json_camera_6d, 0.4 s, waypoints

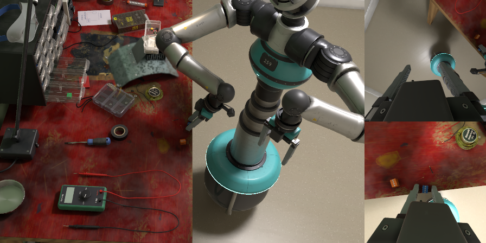R 31 6 1587, -49 45 75, 21 -77 60, 34. L 272 90 1260, -8 61 79, -69 -60 39, 80. Camera 1274, 8 -61 -79
{"right": {"position": [0.031, 0.006, 1.587], "rotation": [-0.845, -0.452, -0.285, 0.209, -0.770, 0.602], "gripper": 0.034}, "left": {"position": [0.272, 0.090, 1.260], "rotation": [-0.715, 0.517, -0.471, -0.694, -0.605, 0.391], "gripper": 0.080}}

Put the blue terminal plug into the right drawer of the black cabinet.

{"right": {"position": [0.031, 0.006, 1.587], "rotation": [-0.849, -0.441, -0.293, 0.192, -0.773, 0.605], "gripper": 0.000}, "left": {"position": [0.272, 0.090, 1.260], "rotation": [-0.715, 0.518, -0.470, -0.695, -0.602, 0.394], "gripper": 0.080}}
